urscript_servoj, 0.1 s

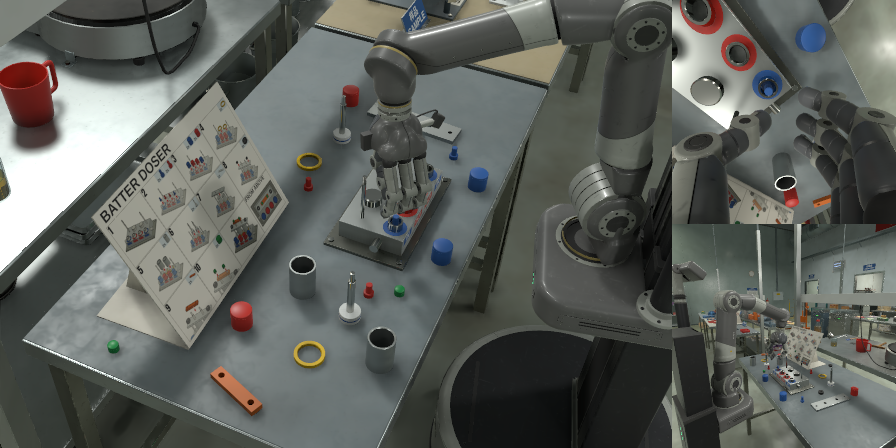R joints -17 1 -9 111 -17 87 -147, 454 90 967, -9 12 -99, -59 79 15, 26, tips 0 -26 176, 30 23 178, 0 24 179, -30 23 178. Torso joints 574. Base. Camera 352 1274 2017, 13 -71 -69, -98 -20 3
servoj([-0.2891, 0.0119, -0.1549, 1.9300, -0.3054, 1.5242, -2.5643])
rq_move(211)
set_thumb([0.000, -0.026, 0.176])
set_index([0.030, 0.023, 0.178])
set_middle([0.000, 0.024, 0.179])
set_ring([-0.030, 0.023, 0.178])
set_torso([0.574])
set_base([0.000, 0.000, 0.0000])

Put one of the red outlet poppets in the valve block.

servoj([-0.3426, 0.0678, -0.0934, 1.8591, -0.3307, 1.5503, -2.6883])
set_ring([-0.030, 0.024, 0.178])
